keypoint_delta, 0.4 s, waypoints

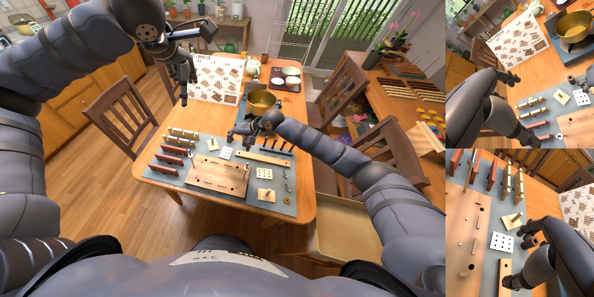R 76 538 422, 0 100 0, -79 1 61, 74, tips 15 2 125, 24 91 126, 7 91 125, -10 40 66, -22 39 60. L -101 253 402, 0 100 0, -8 0 -100, 96, tips 15 12 123, 24 -105 124, 6 -106 125, -10 -40 66, -21 -39 60. Base. Camera 700, 0 81 59, 100 0 0

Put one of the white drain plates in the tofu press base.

R441613535508500526489499476t500500500i500501500m500500500r500500501l500500500 L500500500t500500500i500500500m500500500r500500500l500500500
